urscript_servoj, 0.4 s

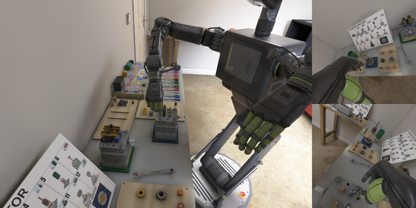R joints 103 39 -116 103 107 -33 -1, 466 -54 163, -14 10 -99, 54 84 1, 9, tips 15 30 124, 15 63 125, 6 44 74, -10 40 66, -21 39 60. L joints 54 71 -15 123 76 -102 37, 405 344 339, 0 0 -100, -100 0 0, 96, tips 15 12 123, 21 -106 124, 4 -106 125, -13 -107 122, -28 -104 102. Torso joints 446. Base. Camera 780 530 652, -36 -74 -56, -90 43 2
servoj([1.8024, 0.6741, -2.0221, 1.7941, 1.8762, -0.5754, -0.0132]) # right
rq_move(232) # right
set_thumb([0.015, 0.030, 0.124]) # right
set_index([0.015, 0.063, 0.125]) # right
set_middle([0.006, 0.044, 0.074]) # right
set_ring([-0.010, 0.040, 0.066]) # right
set_little([-0.021, 0.039, 0.060]) # right
servoj([0.9362, 1.2372, -0.2654, 2.1541, 1.3234, -1.7772, 0.6514]) # left
rq_move(0) # left
set_thumb([0.015, 0.012, 0.123]) # left
set_index([0.021, -0.106, 0.124]) # left
set_middle([0.004, -0.106, 0.125]) # left
set_ring([-0.013, -0.107, 0.122]) # left
set_little([-0.028, -0.104, 0.102]) # left
set_torso([0.446])
set_base([0.000, 0.000, 0.0000])

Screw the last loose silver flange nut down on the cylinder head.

servoj([1.8349, 0.6863, -1.9859, 1.7996, 1.9069, -0.6301, -0.0123]) # right
rq_move(231) # right
set_index([0.015, 0.064, 0.125]) # right
servoj([0.9366, 1.2364, -0.2662, 2.1534, 1.3225, -1.7773, 0.6509]) # left
set_base([0.000, 0.000, 0.0001])
